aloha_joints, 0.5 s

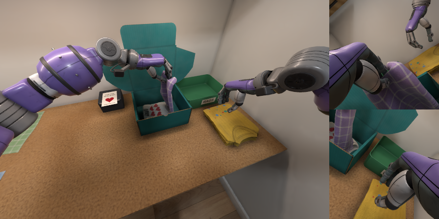R joints 101 73 -64 123 69 -65 32, 499 -242 164, 1 1 -100, 94 33 2, 32, tips 15 24 124, 21 70 125, 4 71 125, -13 71 122. L joints 105 37 -67 87 112 -44 -39, 595 -6 221, 15 -47 -87, -26 83 -49, 0, tips 15 -43 122, 21 -58 125, 4 -58 125, -12 -54 122. Torso joints 363. Base. Head 0 46. Camera 186 0 464, 70 0 -72, 0 -100 0
[1.841, 0.649, -1.172, 1.519, 1.961, -0.772, -0.672, 0.00, 0.015, -0.043, 0.122, 0.021, -0.058, 0.125, 0.004, -0.058, 0.125, -0.012, -0.054, 0.122, 1.757, 1.278, -1.125, 2.138, 1.212, -1.133, 0.555, 0.33, 0.015, 0.024, 0.124, 0.021, 0.070, 0.125, 0.004, 0.071, 0.125, -0.013, 0.071, 0.122, 0.363, 0.000, 0.000, 0.000, 0.000, 0.801]

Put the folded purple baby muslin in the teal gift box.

[1.823, 0.745, -1.216, 1.569, 1.965, -0.805, -0.704, 0.00, 0.016, -0.049, 0.119, 0.021, -0.052, 0.123, 0.004, -0.056, 0.123, -0.012, -0.054, 0.122, 1.757, 1.278, -1.125, 2.138, 1.212, -1.134, 0.555, 0.33, 0.015, 0.024, 0.124, 0.021, 0.069, 0.125, 0.004, 0.071, 0.125, -0.013, 0.071, 0.122, 0.363, 0.000, 0.000, 0.000, 0.000, 0.804]
